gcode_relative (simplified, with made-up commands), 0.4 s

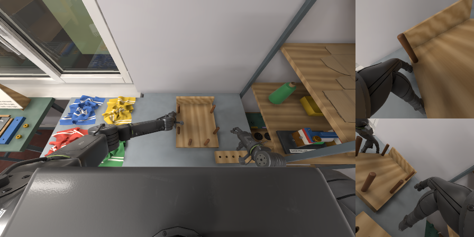R 309 -300 161, 20 2 -98, 97 13 20, 81, tips 13 -11 103, 20 88 105, 6 89 105, -8 34 55, -18 33 50. L 495 14 17, 2 -25 -97, -100 -9 0, 81, tips 5 11 102, 16 -89 104, 5 -90 105, -8 -33 56, -18 -33 50. Base. Head 0 62. Camera 116 1 761, 47 0 -88, 0 -100 0

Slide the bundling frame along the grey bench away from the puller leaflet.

T2 G91 G1 X5.5 Y-51.4 Z-0.6
T2 M100 (thumb) 4.1 0.3 0.1
